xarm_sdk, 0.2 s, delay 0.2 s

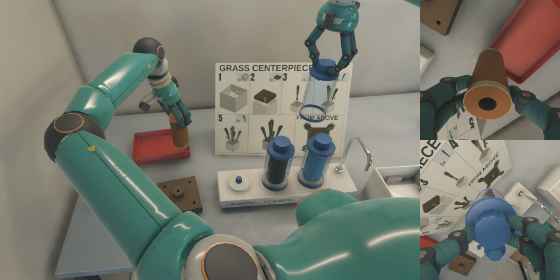R 494 -122 348, -1 0 -100, -81 -58 1, 32, tips 0 -24 145, 12 26 146, -12 24 146. L 577 261 169, 10 -18 -98, 85 53 -1, 39, tips 0 28 145, 12 -28 146, -12 -29 146. Base. Camera -93 254 710, 72 -10 -69, -17 -99 -4
right.set_servo_cartesian([493.6, -122.4, 348.0, 179.4, 0.4, -54.4])
right.set_gripper_position(214)
right.move_thumb(0.0, -23.7, 144.8)
right.move_index(11.5, 26.4, 146.3)
right.move_middle(-11.5, 23.9, 146.2)
left.set_servo_cartesian([577.5, 261.2, 169.1, -179.3, 11.8, 122.2])
left.set_gripper_position(266)
left.move_thumb(0.0, 28.1, 144.7)
left.move_index(11.5, -27.9, 146.2)
left.move_middle(-11.5, -29.0, 146.4)
base.move(0.0, 0.0, 0.0)

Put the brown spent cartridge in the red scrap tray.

right.set_servo_cartesian([493.5, -122.5, 348.3, 179.3, 0.5, -54.4])
right.set_gripper_position(113)
right.move_thumb(0.0, 5.1, 131.9)
right.move_index(11.5, -0.5, 136.3)
right.move_middle(-11.5, 0.5, 137.4)
left.set_servo_cartesian([626.7, 302.9, 161.0, -180.1, 11.8, 136.7])
left.set_gripper_position(166)
left.move_thumb(0.0, -1.4, 132.9)
left.move_index(11.5, -3.4, 138.2)
left.move_middle(-11.5, -3.2, 138.4)
base.move(-0.1, 0.0, 0.0)
